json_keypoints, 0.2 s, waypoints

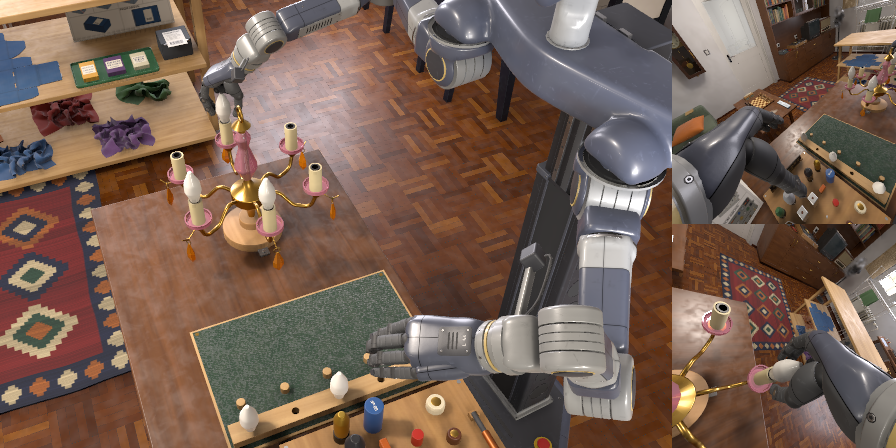R 457 -545 239, -3 -2 -100, 73 -68 -1, 38, tips 15 20 124, 24 73 126, 6 73 125, -10 41 64, -22 39 57. L 486 308 432, -7 -41 -91, -85 50 -16, 96, tips 15 12 123, 21 -106 124, 4 -106 125, -13 -107 122, -28 -104 102. Base. Camera 831 738 1217, -32 -62 -72, -89 45 0
{"right": {"points": [459.7, -543.2, 358.7, 435.3, -525.5, 239.0, 477.8, -564.8, 238.5], "thumb": [15.1, 20.3, 124.2], "index": [23.6, 73.3, 125.5], "middle": [6.0, 72.9, 125.4], "ring": [-10.0, 40.6, 63.9], "little": [-21.8, 39.3, 56.5]}, "left": {"points": [494.4, 358.2, 541.3, 436.7, 337.6, 422.9, 535.2, 279.4, 441.8], "thumb": [15.1, 12.0, 123.1], "index": [21.1, -105.7, 124.2], "middle": [4.0, -106.2, 125.3], "ring": [-12.5, -106.9, 121.5], "little": [-28.1, -104.4, 102.2]}, "base": [0.0, 0.0, 0.000]}

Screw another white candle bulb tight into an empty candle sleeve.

{"right": {"points": [459.7, -543.4, 359.8, 431.1, -533.7, 240.2, 484.1, -556.4, 239.6], "thumb": [15.5, 20.0, 124.2], "index": [23.9, 73.7, 125.5], "middle": [6.0, 72.2, 125.3], "ring": [-10.0, 40.4, 65.1], "little": [-20.8, 39.3, 58.2]}, "left": {"points": [494.6, 358.6, 541.3, 436.8, 337.9, 423.0, 535.4, 279.7, 441.9]}}
